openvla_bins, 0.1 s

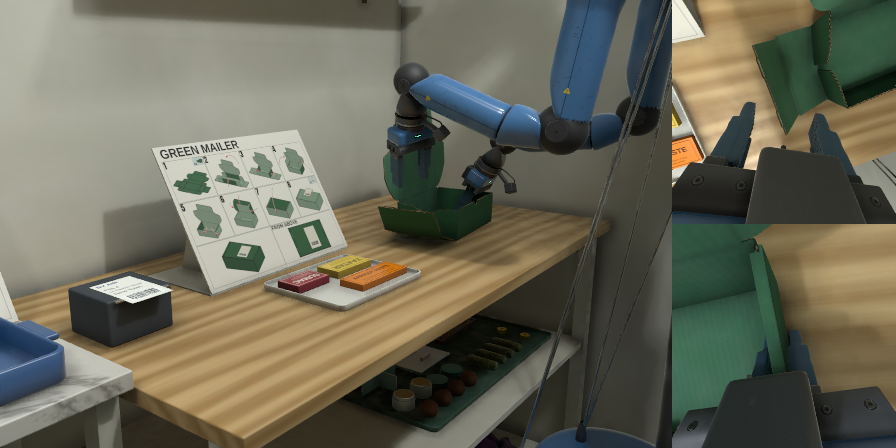R 346 -42 1886, -40 79 47, 56 -19 81, 14. L 167 -107 1544, 5 85 53, 86 -30 41, 60. Base. Camera 1255, 0 -97 -24

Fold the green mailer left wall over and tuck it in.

128 128 128 128 128 128 14 118 135 120 131 111 117 163 128 128 128
